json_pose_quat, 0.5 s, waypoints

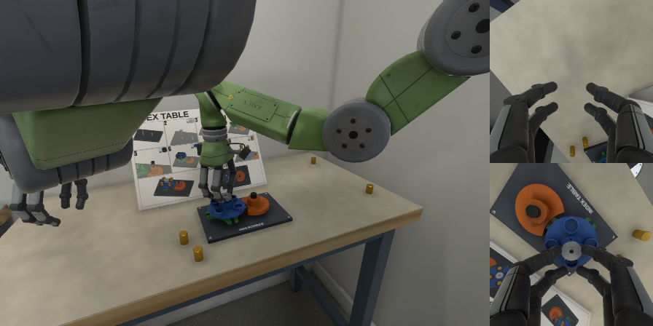R 458 -16 888, 0 0 -100, -55 84 0, 27, tips 18 -21 147, 18 22 146, -18 15 145, -18 -14 145. L 542 322 922, 0 0 -100, 74 -67 0, 43, tips 18 30 146, 18 -30 146, -18 -30 146, -18 30 146. Base. Camera -24 217 1183, 78 -51 -37, -56 -83 -3
{"right": {"position": [0.458, -0.016, 0.888], "rotation": [0.001, -0.285, 0.959, 0.000], "gripper": 0.027, "thumb": [0.018, -0.021, 0.147], "index": [0.018, 0.022, 0.146], "middle": [-0.018, 0.015, 0.145], "ring": [-0.018, -0.014, 0.145]}, "left": {"position": [0.542, 0.322, 0.922], "rotation": [0.001, 0.914, 0.405, 0.000], "gripper": 0.043, "thumb": [0.018, 0.030, 0.146], "index": [0.018, -0.030, 0.146], "middle": [-0.018, -0.030, 0.146], "ring": [-0.018, 0.030, 0.146]}, "base": [0.000, 0.000, 0.000]}

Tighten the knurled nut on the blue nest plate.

{"right": {"position": [0.458, -0.035, 0.888], "rotation": [-0.001, 0.276, 0.961, -0.001], "gripper": 0.010, "thumb": [0.018, -0.006, 0.142], "index": [0.017, -0.001, 0.138], "middle": [-0.018, 0.000, 0.139], "ring": [-0.018, 0.001, 0.139]}, "left": {"rotation": [0.000, 0.914, 0.405, -0.001], "gripper": 0.044, "index": [0.018, -0.030, 0.147], "middle": [-0.018, -0.030, 0.147], "ring": [-0.018, 0.030, 0.147]}}
